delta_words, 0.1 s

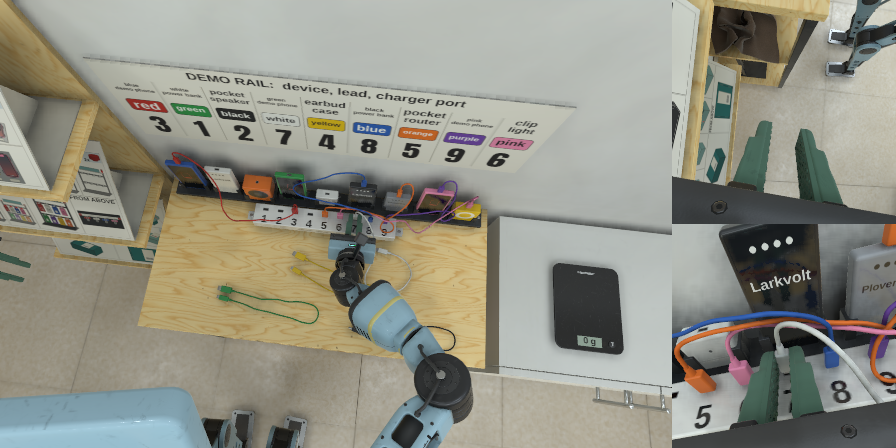R 48 1063 345, 11 42 90, 99 0 -12, 11. L -711 955 190, 40 91 -11, -24 -1 -97, 22. Base. Camera 1123, 0 95 30, 100 0 0

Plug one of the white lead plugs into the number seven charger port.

R down 5 near 1 tipaway 0 close 11 L right 0
